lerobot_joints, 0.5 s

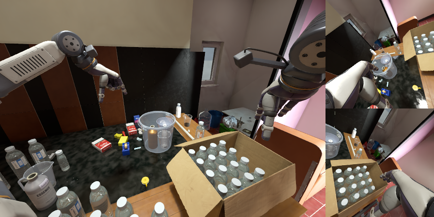R joints 112 22 -69 96 -103 107 -110, 519 -39 509, 0 0 -100, 100 0 0, 96, tips 15 -12 123, 21 106 124, 4 106 125, -13 107 122, -28 104 102. L joints 14 111 15 92 114 -79 3, 445 487 527, 4 -5 -100, -100 9 -4, 72, tips 15 12 123, 15 -106 124, 6 -44 74, -10 -40 66, -21 -39 60. Torso joints 712. Base. Camera 129 48 680, 79 48 -39, 52 -85 0
{"right_j1.pos": 111.7, "right_j2.pos": 22.2, "right_j3.pos": -68.5, "right_j4.pos": 96.3, "right_j5.pos": -102.9, "right_j6.pos": 106.5, "right_j7.pos": -110.5, "right_grip.pos": 100, "right_thumb_x.pos": 14.9, "right_thumb_y.pos": -12.0, "right_thumb_z.pos": 123.1, "right_index_x.pos": 21.1, "right_index_y.pos": 105.6, "right_index_z.pos": 124.2, "right_middle_x.pos": 3.9, "right_middle_y.pos": 106.3, "right_middle_z.pos": 125.3, "right_ring_x.pos": -12.5, "right_ring_y.pos": 106.7, "right_ring_z.pos": 121.6, "right_little_x.pos": -28.1, "right_little_y.pos": 104.4, "right_little_z.pos": 102.2, "left_j1.pos": 14.4, "left_j2.pos": 110.9, "left_j3.pos": 15.2, "left_j4.pos": 91.5, "left_j5.pos": 114.4, "left_j6.pos": -78.5, "left_j7.pos": 3.4, "left_grip.pos": 75, "left_thumb_x.pos": 15.1, "left_thumb_y.pos": 12.3, "left_thumb_z.pos": 123.0, "left_index_x.pos": 15.4, "left_index_y.pos": -105.5, "left_index_z.pos": 123.8, "left_middle_x.pos": 6.2, "left_middle_y.pos": -43.7, "left_middle_z.pos": 74.5, "left_ring_x.pos": -9.7, "left_ring_y.pos": -40.4, "left_ring_z.pos": 66.4, "left_little_x.pos": -21.3, "left_little_y.pos": -39.0, "left_little_z.pos": 59.8, "t1.pos": 712.4, "forward.pos": 0.0, "left.pos": 0.0, "turn_left.pos": 0.0}

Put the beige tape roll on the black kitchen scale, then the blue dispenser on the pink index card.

{"right_j1.pos": 111.7, "right_j2.pos": 22.1, "right_j3.pos": -68.5, "right_j4.pos": 96.2, "right_j5.pos": -102.9, "right_j6.pos": 106.6, "right_j7.pos": -110.5, "right_grip.pos": 100, "right_thumb_x.pos": 14.9, "right_thumb_y.pos": -12.0, "right_thumb_z.pos": 123.1, "right_index_x.pos": 21.1, "right_index_y.pos": 105.6, "right_index_z.pos": 124.3, "right_middle_x.pos": 3.9, "right_middle_y.pos": 106.3, "right_middle_z.pos": 125.3, "right_ring_x.pos": -12.6, "right_ring_y.pos": 106.7, "right_ring_z.pos": 121.6, "right_little_x.pos": -28.1, "right_little_y.pos": 104.4, "right_little_z.pos": 102.2, "left_j1.pos": 25.3, "left_j2.pos": 102.9, "left_j3.pos": -7.1, "left_j4.pos": 85.0, "left_j5.pos": 118.3, "left_j6.pos": -67.0, "left_j7.pos": -19.6, "left_grip.pos": 75, "left_thumb_x.pos": 15.0, "left_thumb_y.pos": 12.0, "left_thumb_z.pos": 123.1, "left_index_x.pos": 15.4, "left_index_y.pos": -105.7, "left_index_z.pos": 123.9, "left_middle_x.pos": 5.9, "left_middle_y.pos": -43.7, "left_middle_z.pos": 74.5, "left_ring_x.pos": -9.8, "left_ring_y.pos": -40.1, "left_ring_z.pos": 66.3, "left_little_x.pos": -21.2, "left_little_y.pos": -38.9, "left_little_z.pos": 59.7, "t1.pos": 712.2, "forward.pos": 0.0, "left.pos": 0.0, "turn_left.pos": 0.0}
